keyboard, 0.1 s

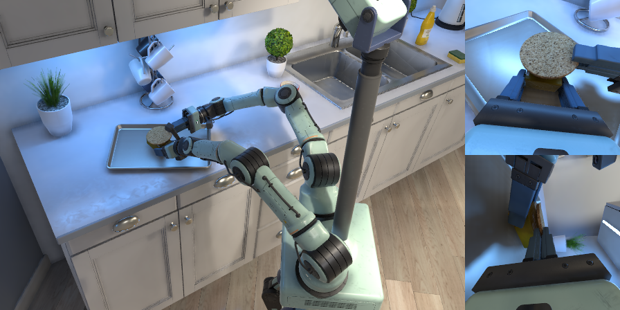R -201 1003 1282, -83 16 -53, -12 -99 -11, 5. L -215 1046 1224, -56 56 61, 74 0 67, 65. Camera 1070, 3 66 75, 100 -4 0

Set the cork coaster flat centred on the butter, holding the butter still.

R> f1 L> x1
